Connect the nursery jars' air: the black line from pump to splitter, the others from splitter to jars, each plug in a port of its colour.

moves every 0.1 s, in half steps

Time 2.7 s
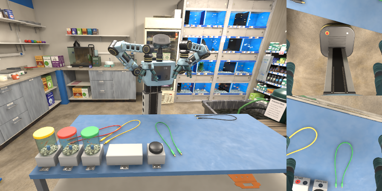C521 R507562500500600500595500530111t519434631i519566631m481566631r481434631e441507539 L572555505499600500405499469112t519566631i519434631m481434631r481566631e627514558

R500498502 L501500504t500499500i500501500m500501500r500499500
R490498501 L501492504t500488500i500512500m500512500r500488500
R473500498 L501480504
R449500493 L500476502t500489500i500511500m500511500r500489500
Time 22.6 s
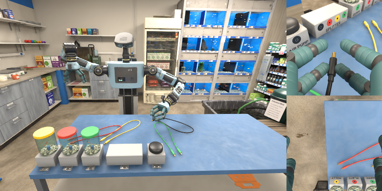C521 R378562483500600500600500507111t519434631i519566631m481566631r481434631e337529544 L518608440439535429424499565014t519515631i519484631m481486630r481508628e581582550

L424506480496466501500
L420508475494460503500
L422510465494448503500
L433516455496436503500
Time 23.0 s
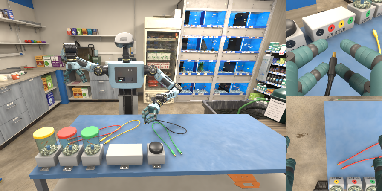C521 R378562483500600500600500507111t519434631i519566631m481566631r481434631e337529544 L505610436454533418413500549014t519515631i519484631m481486630r481508628e573595546

L443518452498430500500
L447524451498430500500
L447528451500432500500e295590479
L450534449500438500500e308556473
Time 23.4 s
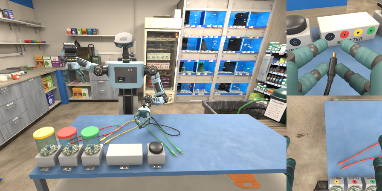C521 R378562483500600500600500507111t519434631i519566631m481566631r481434631e337529544 L497614427486533406401500514015t519515631i519484631m481486630r481508628e543618543

L454536448500448500500e338528469
L464538449500464500500e382508466
L475536453e427496468
L487530464e460492473
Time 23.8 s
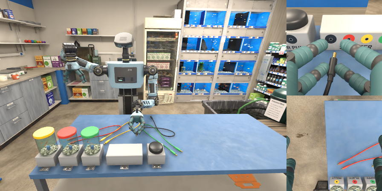C521 R377562483500600500600500507111t519434631i519566631m481566631r481434631e337529544 L492620418504532405400500495015t519515631i519484631m481486630r481508628e522621538

L496524474500496500500e481494480
hold
hold
hold
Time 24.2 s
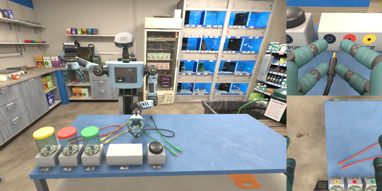C521 R378562483500600500600500507111t519434631i519566631m481566631r481434631e337529544 L492622416506532405400500494015t519515631i519484631m481486630r481508628e520620536

hold
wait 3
L506500501
hold
hold
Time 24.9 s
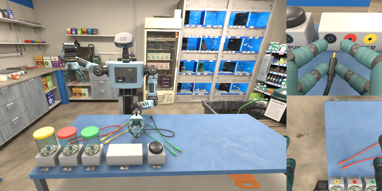C521 R378562483500600500600500507111t519434631i519566631m481566631r481434631e337529544 L492623416506532406400500494015t519515631i519484631m481486630r481508628e520620536

L502498502
hold
hold
Lm500513497r500486492
Lm500520490r500482488
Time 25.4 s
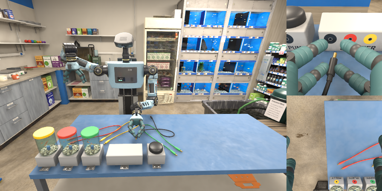C521 R378562483500600500600500507111t519434631i519566631m481566631r481434631e337529544 L492622416506532406400500494015t519515631i519484631m481485631r481507627e520620536

Lm500521489
Lm500522488r500485490
Lr500486492
hold
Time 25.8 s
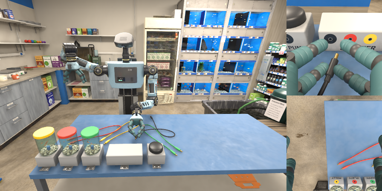C521 R378562483500600500600500507111t519434631i519566631m481566631r481434631e337529544 L492622416506532406400500494015t519515631i519484631m481485630r481506626e520620536

hold
hold
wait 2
L504500497502494500500
L505502491502488500500
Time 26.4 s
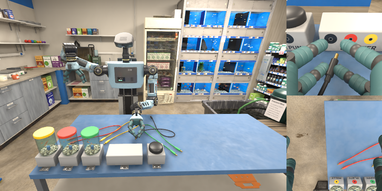C521 R378562483500600500600500507111t519434631i519566631m481566631r481434631e337529544 L492623415507533406400500493015t519515631i519484631m481485630r481506626e520620536

L506504485504482499500
L506504483504476499500
L505504481504472499500
L503504481504470499500
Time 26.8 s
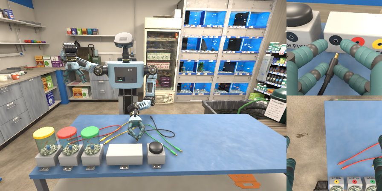C521 R378562483500600500600500507111t519434631i519566631m481566631r481434631e337529544 L493624412519535408402501480015t519515631i519484631m481485630r481506626e514619533

L503502481504472499500e460478463
L502500484504474499500e472476462
L502498486504478499500e484478462
L502498488504484499500e491480467
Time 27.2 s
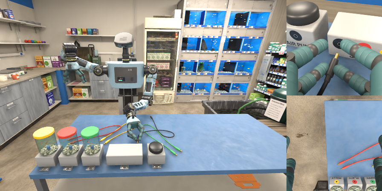C521 R378562483500600500600500507111t519434631i519566631m481566631r481434631e337529545 L494624410530536412405502468015t519515631i519484631m481485630r481506626e508615527

L501498494502490500500
L502498498
hold
L502498502
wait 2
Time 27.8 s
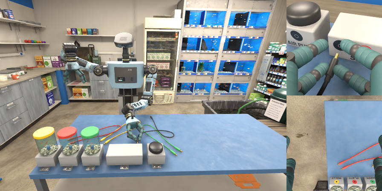C521 R378562483500600500600500507111t519434631i519566631m481566631r481434631e337529545 L494624409534537414407502464015t519515631i519484631m481485630r481506626e508614525

L503498493
L504498485500498500500
L503498481
L503500481
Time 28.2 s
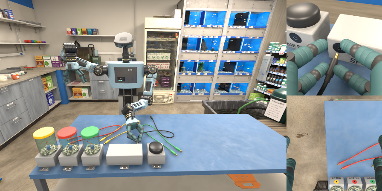C521 R378562483500600500600500507111t519434631i519566631m481566631r481434631e337529544 L494624407535537414407502463015t519515631i519484631m481485630r481506626e507613523

L502498484
L502498486
L502498488
L503498490
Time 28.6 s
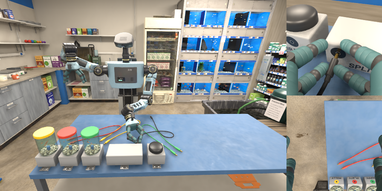C521 R378562483500600500600500507111t519434631i519566631m481566631r481434631e337529545 L494624404535537414407502463015t519515631i519484631m481485630r481506626e507611521

L503500492498500500500
L503500492
L502498488
L504498483
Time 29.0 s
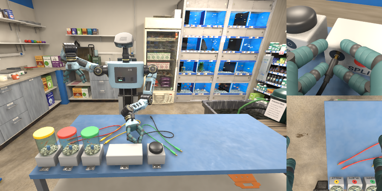C521 R378562484500600500600500507111t519434631i519566631m481566631r481434631e337529545 L494624403535537414407502463015t519515631i519484631m481485630r481506625e506610519

L503498481
L504500483
hold
L505500489
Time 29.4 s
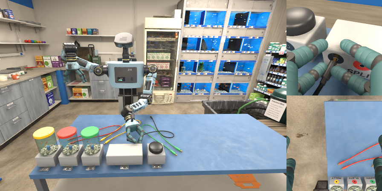C521 R378562484500600500600500507111t519434631i519566631m481566631r481434631e338529544 L494624401535537414407502463015t519515631i519484631m481483631r481503623e506609518

hold
hold
L504498501
L503500508500500500500
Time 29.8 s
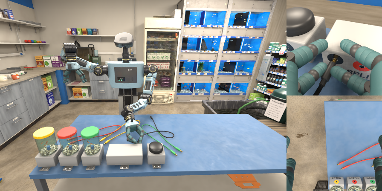C521 R378562484500600500600500507111t519434631i519566631m481566631r481434631e338529544 L494624401535537414407502463015t519515631i519484631m481483631r481503623e506609518

L502500514
L501500518
L501498520
L501498518
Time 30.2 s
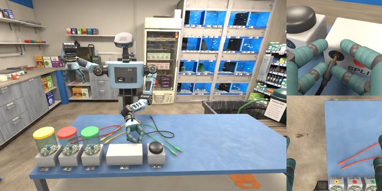C521 R378562483500600500600500507111t519434631i519566631m481566631r481434631e337529544 L494624403535537414407502463015t519515631i519484631m481483631r481504624e506610520

L502498514
hold
hold
hold
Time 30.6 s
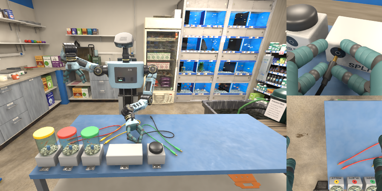C521 R378562483500600500600500507111t519434631i519566631m481566631r481434631e337529544 L494624404535537414407502463015t519515631i519484631m481484631r481504624e506611521

Lm500508501r500490497
Lm500520492r500482486
hold
Lr500485488
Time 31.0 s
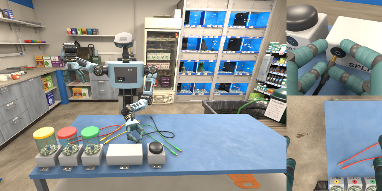C521 R378562483500600500600500507111t519434631i519566631m481566631r481434631e337529544 L494624404535537414407502463015t519515631i519484631m481482632r481500621e506611521

Lm500522491r500488491
Lr500489492
hold
hold
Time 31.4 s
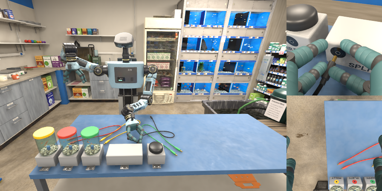C521 R378562483500600500600500507111t519434631i519566631m481566631r481434631e337529545 L494624404535537414407502463015t519515631i519484631m481482632r481500621e506611521

hold
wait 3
L500498502500496500500
L498496500500492500500
L498496498500488502500
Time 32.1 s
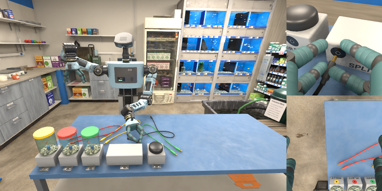C521 R378562483500600500600500507111t519434631i519566631m481566631r481434631e337529545 L494624404536537414407502462015t519515631i519484631m481482632r481500621e506611521

L498498498500486502500
L498496500500486500500
L498496500500488500500
L497498496
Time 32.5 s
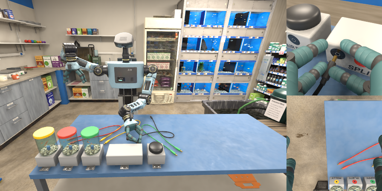C521 R378562483500600500600500507111t519434631i519566631m481566631r481434631e337529545 L494624404542537417411502455015t519515631i519484631m481482632r481500621e503608518

L499498492
L503496490504498501500
L503496490508500501500
L502494488514500502500
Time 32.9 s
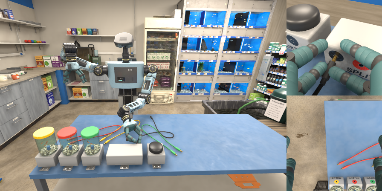C521 R378562483500600500600500507111t519434631i519566631m481566631r481434631e337529545 L493624402544539419411503454015t519515631i519484631m481482632r481500621e502606516

L502494486518500501500
L501496482516500502500
L503496479510500501500
L504496483
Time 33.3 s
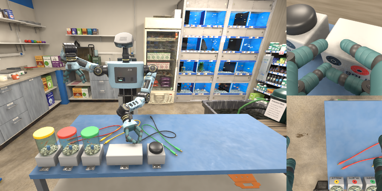C521 R378562483500600500600500507111t519434631i519566631m481566631r481434631e337529545 L493623400543545422411506454015t519515631i519484631m481489630r481496618e500602512

hold
hold
L502498500
hold
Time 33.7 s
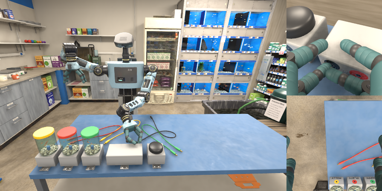C521 R378562483500600500600500507111t519434631i519566631m481566631r481434631e337529545 L494623398543546423411507454015t519515631i519484631m481489630r481496618e500600511

hold
hold
L502494512t500508500i500492500m500488501r500525513
L502488526t500511500i500490500m500485500r500530513e510518515
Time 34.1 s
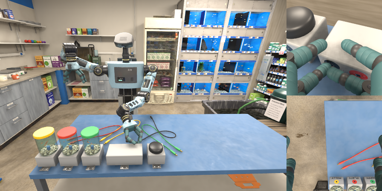C521 R378562483500600500600500507111t519434631i519566631m481566631r481434631e337529545 L493623398543546423411506454021t519519631i519481631m481487630r481503623e500600511

L500482544m500485501e518532524
L498476559r500519505e519538534
L498472569m500496500r500511502e514542540
L499468575r500504501e510542545
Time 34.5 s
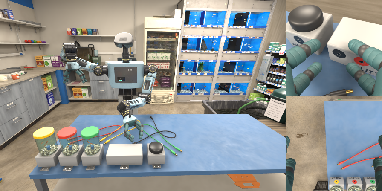C521 R378562483500600500600500507111t519434631i519566631m481566631r481434631e337529545 L493619407543546423411506454035t519526631i519474631m481474631r481526631e503606516

L500468573e518536538
L499472565r500499500e524526527
L499478553r500499500e521518517
L500484540
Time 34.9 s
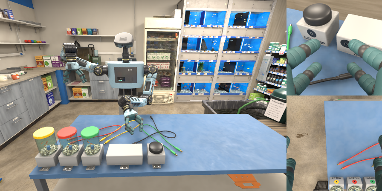C521 R378562483500600500600500507111t519434631i519566631m481566631r481434631e337529545 L492615416543546422411506455035t519526631i519474631m481474631r481526631e506611522

hold
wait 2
L503498504
hold
hold
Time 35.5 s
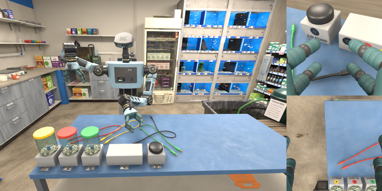C521 R378562483500600500600500507111t519434631i519566631m481566631r481434631e337529545 L492614418543546423411507454035t519526631i519474631m481474631r481526631e507613523

L504494501500508500500
L504490499498516500500
L508486497496528501500
L508484497494538501500
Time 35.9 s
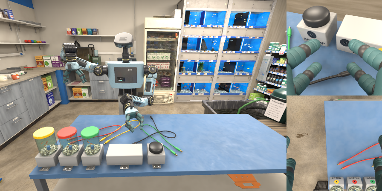C521 R378562483500600500600500507111t519434631i519566631m481566631r481434631e337529545 L493613418536546419407506463035t519526631i519474631m481474631r481526631e509614524

L508484497494550501500
L507484495494558501500
L507488495492562501500e591510517
L505490495492564503500e599500514
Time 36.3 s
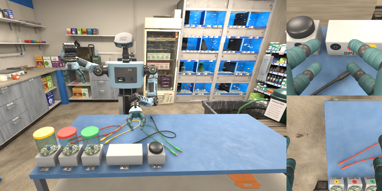C521 R378562483500600500600500507111t519434631i519566631m481566631r481434631e337529545 L493611416509543410400505492035t519526631i519474631m481474631r481526631e519616527

L505494495492564503500e606490509
L503496495492566503500
L501498496493566505500
L501500496493566507500
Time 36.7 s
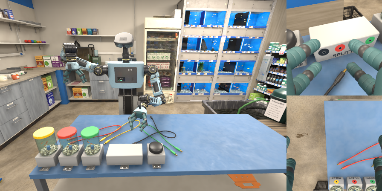C521 R378562483500600500600500507111t519434631i519566631m481566631r481434631e337530544 L492610415477540411404504527035t519526631i519474631m481474631r481526631e536614529

L501502496495566507500
L501506494495564507500
L503508492497562507500
L505510489497558507500
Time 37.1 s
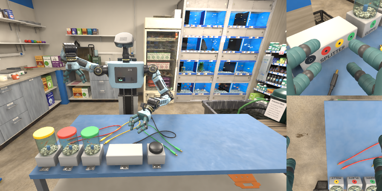C521 R378562483500600500600500507111t519434631i519566631m481566631r481434631e337530544 L490612415446537424419502559035t519526631i519474631m481474631r481526631e551605525

L507512489497552507500
L505512489497544507500
L499510490499536506500
L495508493499528506500
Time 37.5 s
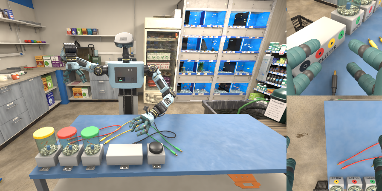C521 R378562483500600500600500507111t519434631i519566631m481566631r481434631e337530545 L490614413429534439435500576035t519526631i519474631m481474631r481526631e553599520

L493506497499518504500
L496502501
hold
hold
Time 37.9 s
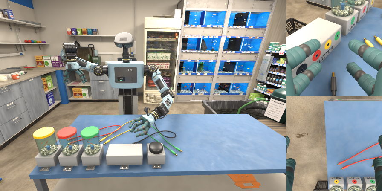C521 R378562483500600500600500507111t519434631i519566631m481566631r481434631e337530545 L489614412425532443439500580035t519526631i519474631m481474631r481526631e551600518

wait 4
L498498502
hold
hold
hold
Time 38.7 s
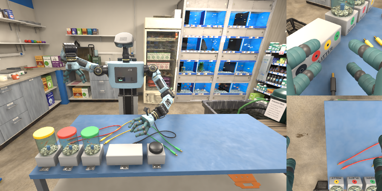C521 R378562483500600500600500507111t519434631i519566631m481566631r481434631e337530545 L489614412425532443439500579035t519526631i519474631m481474631r481526631e551600518

hold
L503512504t500489500i500510500m500511500r500490500
L503526504500498500500t500488497i500518495m500518495r500481495
L505544503500496498500t500496500i500503500m500503500r500496500
L505554503500494498500t500497500i500503500m500503500r500497500
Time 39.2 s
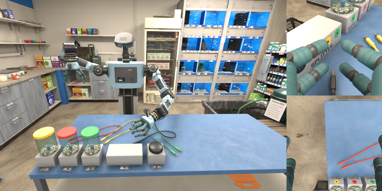C521 R378562483500600500600500507111t519434631i519566631m481566631r481434631e337530545 L489617413425532442439500579016t519517630i519484629m481485629r481515630e550601518

L505562503t500486495i500520492m500520492r500480491
L502560502t500498501i500501501m500501501r500499501
L502554502t500486494i500521490m500521490r500478490
L500544502t500507503i500491504m500491504r500509504
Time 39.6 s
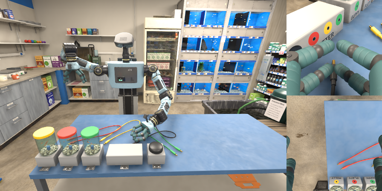C521 R378562483500600500600500507111t519434631i519566631m481566631r481434631e337530545 L490627413426533441437500578001t519510629i519493627m481492628r481507628e547604520

L502532502m500492503
L500522502t500507503
hold
Li500497501
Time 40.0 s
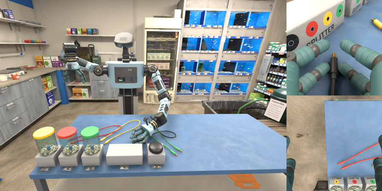C521 R378562483500600500600500507111t519434631i519566631m481566631r481434631e337530545 L490632413427533441437500578013t519515631i519486631m481485631r481514631e545605520

hold
hold
L502500502
L502502502
hold
